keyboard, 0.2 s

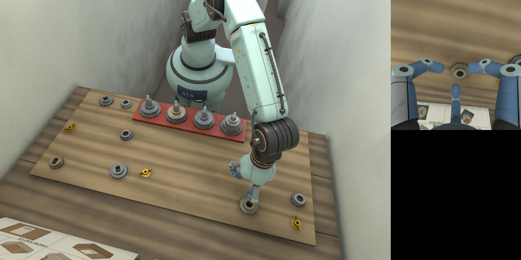R 183 645 279, 0 100 0, 83 0 -56, 46, tips 0 -31 133, 27 16 132, -27 16 132. Base. Camera 730, 3 81 59, 100 -3 0

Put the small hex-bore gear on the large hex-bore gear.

> d3 f18 s29
